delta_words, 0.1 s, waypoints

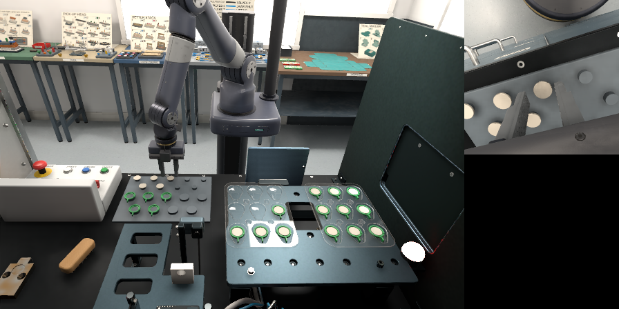R -194 605 773, 0 100 0, 100 0 3, 35. Base. Camera 646, 2 56 83, 100 -4 0

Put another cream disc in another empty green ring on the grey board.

R right 1 down 7 tipaway 0 close 1 B500500500
